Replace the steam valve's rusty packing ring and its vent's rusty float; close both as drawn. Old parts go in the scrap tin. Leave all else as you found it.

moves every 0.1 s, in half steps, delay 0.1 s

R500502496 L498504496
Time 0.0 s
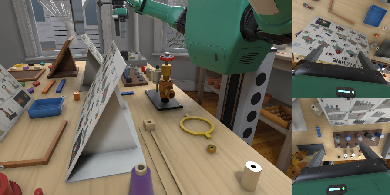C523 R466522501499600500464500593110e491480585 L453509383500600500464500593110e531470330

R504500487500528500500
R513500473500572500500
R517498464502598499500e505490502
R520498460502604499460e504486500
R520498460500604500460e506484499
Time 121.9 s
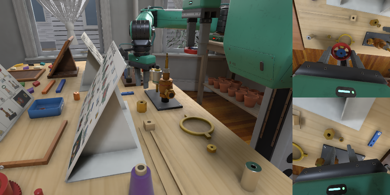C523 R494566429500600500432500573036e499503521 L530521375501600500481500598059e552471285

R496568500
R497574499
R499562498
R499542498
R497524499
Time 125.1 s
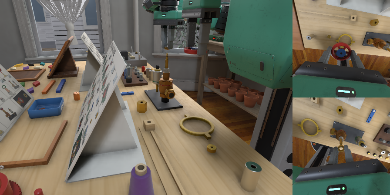C523 R519527434500600500432500574019e504483525 L530521375501600500481500598059e552471285

hold
hold
hold
R498502496
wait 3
R497520499
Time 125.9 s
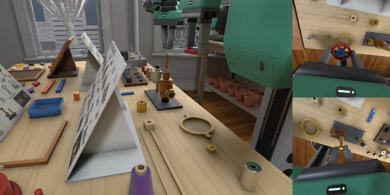C523 R519527434500600500432500574019e504483525 L530521375501600500481500598059e552471285

R496538497
R495544498
R497544499e502500504
R497544499
R497544499
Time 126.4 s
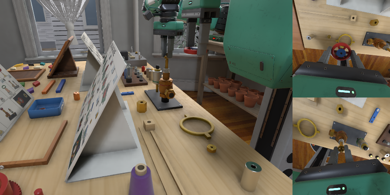C523 R519537434500600500432500574019e503487525 L530521375501600500481500598059e552471285

R498540496
R498534496
R496526497
R496518497
hold
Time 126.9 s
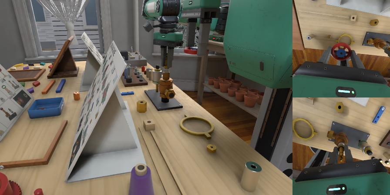C523 R519546434500600500432500574019e502492525 L530521375501600500481500598059e552471285

hold
R497506499
hold
R497506499500500500516
hold
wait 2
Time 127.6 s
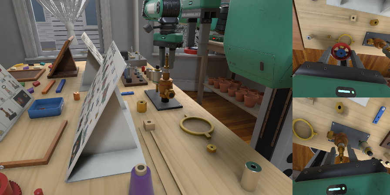C523 R519546434500600500432500574035e502493525 L530521375501600500481500598059e552471285

R498496496
R496478497
R497456499500504500500
R497436499500516500500e513442503
R496432497500524500500e514436502
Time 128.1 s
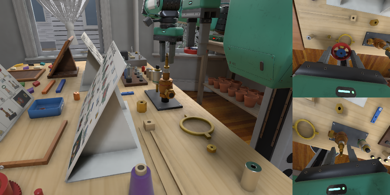C523 R519539434500600500435500576035e503490525 L530521375501600500481500598059e552471285

R489458492500528500500
R479494486501528497519
R462532474501528497500
R444560461500528500500
R436578454500528500500
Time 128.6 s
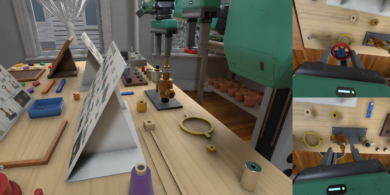C523 R513536430501600500457500590054e502485523 L530521375501600500481500598059e552471285

R434584451500528500500e479520459
R435584452498528501500
R440578457499528503500
R454562467499528503500
R468542476498526501500
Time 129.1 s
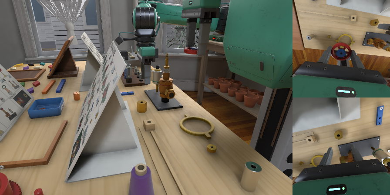C523 R497557418500600500483500599054e496495510 L530521375501600500481500598059e552471285

R482522487498516501500
hold
hold
hold
R496532500
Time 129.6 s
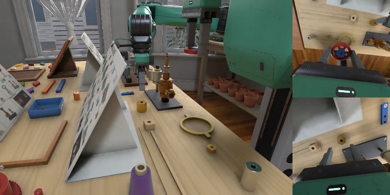C523 R494561416500600500493500600054e494498507 L531521375501600500481500598059e552471285

R496560502
R498574501
R497574499e500520500
R497560499e500510500
R499538498
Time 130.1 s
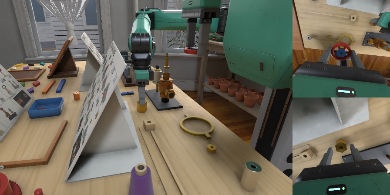C523 R494577416500600500493500600054e494505507 L530521375501600500481500598059e552471285

R499524498
R497516499
R497510499
R497508499
hold
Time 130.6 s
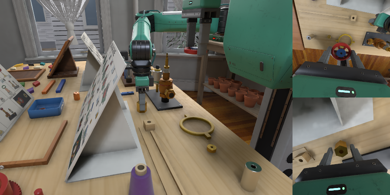C523 R494581416500600499493501600054e494508506 L530521375501600500481500598059e552472285

hold
R497502499502500499460
R497502499502500499460
R497504499500500500460
R497504499500500500465
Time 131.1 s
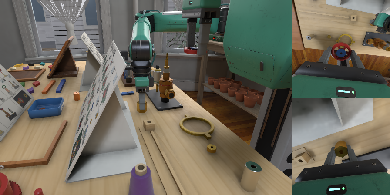C523 R494581416500600500493500600035e494508505 L530521375501600500481500598059e552472285

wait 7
R498506501
hold
hold
R497480499500496500500
R497452499500488500500
R497420499500472500500
R498402501499458498500
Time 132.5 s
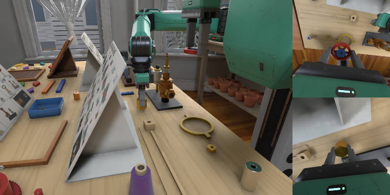C523 R494576416500600500488500599035e494505506 L530521375501600500481500598059e552472285

R501388502499450498500
R505386504500448500500e513424516
R515386512500448500500e517424520
R529390521500450500500e522432529
R544400533502450499500e525440536
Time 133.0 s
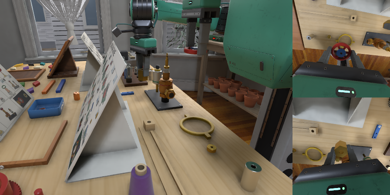C523 R496545418500600499445500584035e496490510 L530521375501600500481500598059e552471285

R558414542501448497500e529448543
R569434550499448498500e533458551
R575456554500448500500
R560482543502450499500
R540500529501454497500
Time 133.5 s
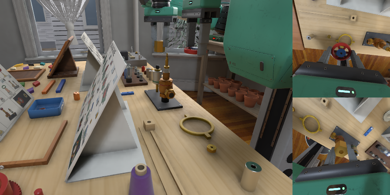C523 R514523430499600499412499547035e503481522 L530521375501600500481500598059e552471285

R518506513501470497500
hold
hold
hold
R497502499
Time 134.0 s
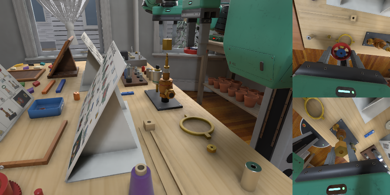C523 R519523434500600500403500526035e504483525 L530521375501600500481500598059e552471285

hold
R497514499
R499534498
R499548498e502502504
R497552499e502504504
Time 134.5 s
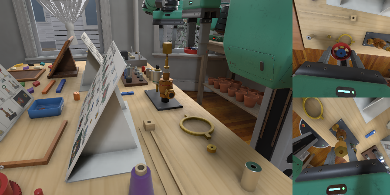C523 R520528434500600500403500526035e503485525 L530521375501600500481500598059e552471285

R497554499e500510504
R499554498e499512503
R499552498e499510503
R496548497e499510503
R496540497e499506503
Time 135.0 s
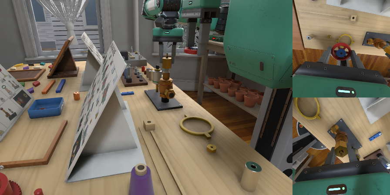C523 R519543434500600500403500526035e502492525 L530521375501600500481500598059e552471285

R499530498
R499516498
hold
hold
R497510499499550498500
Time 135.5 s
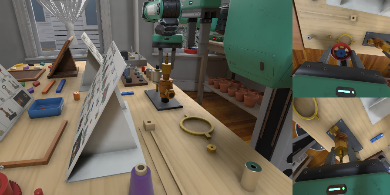C523 R519547434500600500403500526035e502495525 L530521375501600500481500598059e552471285

R497510499500600500500e504480503
R497510499500616500500e504474500
R497510499500618500500e505474504
R497510499500618500500e504478500
R497510499500618500500e504480500
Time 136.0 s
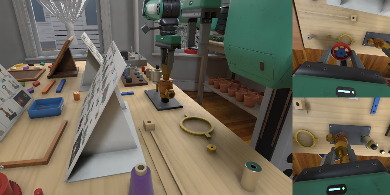C523 R519547434500600500464500593035e502492525 L531521375501600500481500598059e552471285

R497510499500618500500e504478500
R497510499500618500500e504476500
R497510499502618499500e504472500
R497510499502618499500
R497510499502618499500
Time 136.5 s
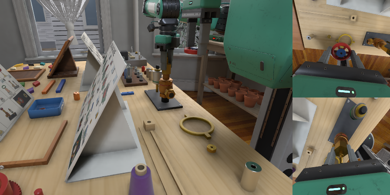C523 R519547434500600499568500573035e503489525 L531521375501600500481500598059e552471285

R497510499502618499500e504474500
R498510501502618499500e506470499
R498510501502618499500e506472499
R498510501502618499500e506474499
R498510501502618499500e506474499
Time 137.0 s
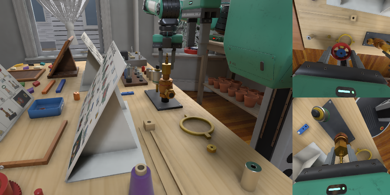C523 R519547434500600499596500470035e504485525 L530521375501600500481500598059e552471285

R498510501502618499500e506472499
R498510501502618499500e506472499
R498510501501618497500e508474498
R499510498501618497500e507472501
R499510498501618497500e508470498
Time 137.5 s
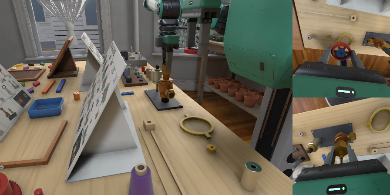C523 R519548434499600500515500401035e504481525 L531521375501600500481500598059e552472285

R499510498501618497500e508470498
R499510498501618497500e509472500
R499510498501610497500e509472500
R499508498499568498500
R499508498499524498500
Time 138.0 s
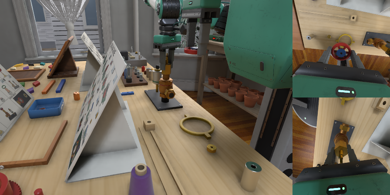C523 R519548434499600500422499438035e505476524 L530521375501600500481500598059e552472285

hold
hold
R499510498499502498514
hold
hold
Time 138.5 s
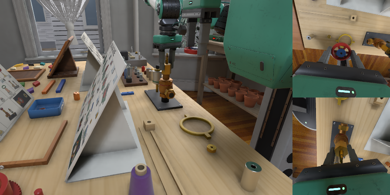C523 R519548434499600500419499442048e505475524 L530521375501600500481500598059e552471285

hold
R497500499500492500500
R497502499500450500500
R497502499500408500500
R497502499500390500500e503500505
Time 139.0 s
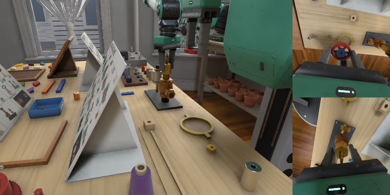C523 R519549434500600500437500422049e505477524 L531521375500600500481500598059e552471285

R496502497499388498500
R498502496499388498500
R497502499500386500500e503498505
R497502499500386500500
R497502499500386500500
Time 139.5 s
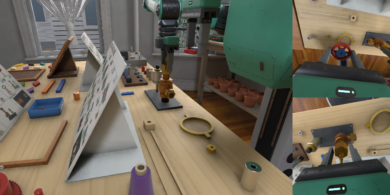C523 R519548434500600500539500408049e504481524 L530521375501600500481500598059e552471285

R497502499497388499500e505502504
R497502499499388498500
R497502499500386500500e502496504
R496502497498386501500
R498502496499386498500
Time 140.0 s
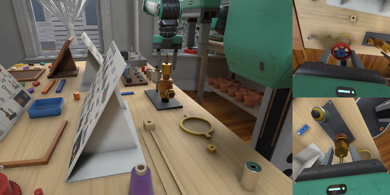C523 R519548434500600500600500492049e503485525 L530521375501600500481500598059e552471285

R497502499499386498500e503500501
R497504499500388500500
R497502499500388500500e502496504
R499502498499386498500
R497502499499386498500e503496505
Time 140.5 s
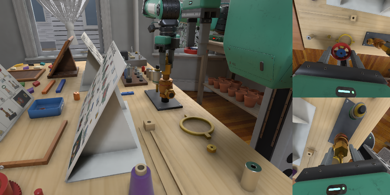C523 R519548434500600500553500585049e503489525 L530521375501600500481500598059e552472285

R497502499500388500500
R496502497500388500500
R498502496499386498500e500500500
R497502499499386498500
R497502499500388500500e501494502
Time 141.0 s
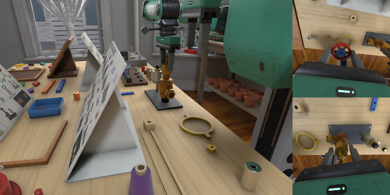C523 R519548434500600500449500586049e502493525 L530521375501600500481500598059e552471285

R497502499500394500500
R498502496500434500500
R496502497500478500460
R497502499500498500460
R497502499500502500465
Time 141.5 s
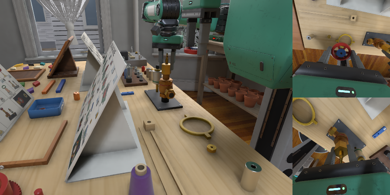C523 R519548434500600500409500540034e502495525 L530521375501600500481500598059e552472285

hold
R497502499500508500500
R497502499500548500500
R497504499500592500500e505472504
R497504499500610500500
